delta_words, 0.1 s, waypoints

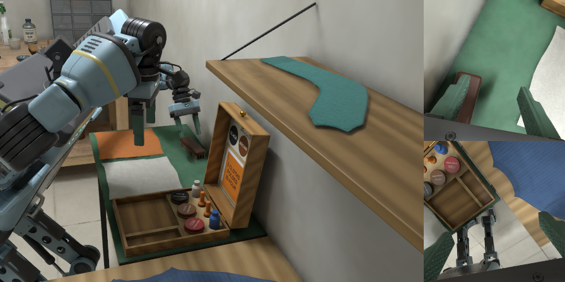R -127 400 856, 0 100 0, -7 0 -100, 110. L -43 685 1444, 28 86 -42, -84 0 -55, 62. Base. Camera 799, 3 44 90, 100 -6 0

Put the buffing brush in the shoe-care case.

R right 0 L right 1 down 14 away 58 cw 3 B501500500
